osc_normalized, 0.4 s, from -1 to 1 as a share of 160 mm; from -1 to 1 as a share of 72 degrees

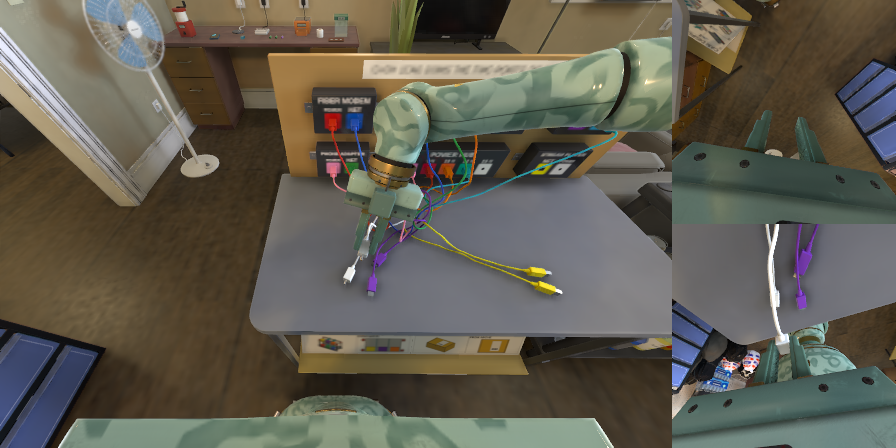R 386 -53 130, -38 22 -90, -25 -96 -13, 16. L 268 451 233, 20 7 -98, -35 94 0, 34. Base. Head 0 51. Camera 154 0 477, 63 0 -78, 0 -100 0

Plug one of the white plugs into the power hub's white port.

[0.162, -0.377, 0.152, 0.100, -0.199, 0.392, 1.00, 0.000, 0.000, 0.000, 0.000, 0.000, 0.000, 0.38, 0.000, 0.000, 0.000, 0.000, 0.000]
